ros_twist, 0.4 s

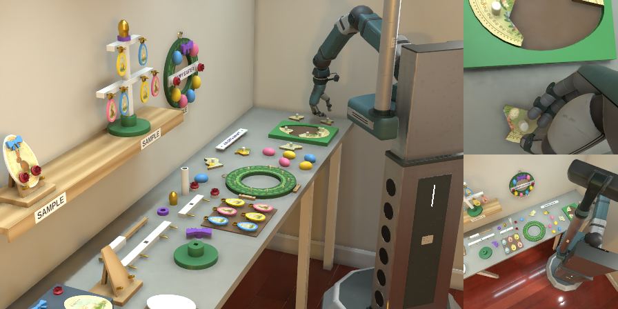R 646 9 57, 5 -60 -80, 2 80 -60, 18, tips 15 30 124, 24 63 125, 7 63 125. Base. Camera -1917 1357 1046, 87 -31 -39, -33 -94 1

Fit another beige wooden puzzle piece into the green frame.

twist: {linear: {x: -0.004, y: -0.007, z: -0.003}, angular: {x: 0.31, y: -0.73, z: -1.23}}
gripper: {position: 0.018}
thumb: {thumb_x: 0.000, thumb_y: 0.000, thumb_z: 0.000}
index: {index_x: 0.000, index_y: 0.000, index_z: 0.000}
middle: {middle_x: 0.000, middle_y: 0.000, middle_z: 0.000}
cmd_vel: {linear: {x: 0.000, y: 0.000}, angular: {z: 0.000}}
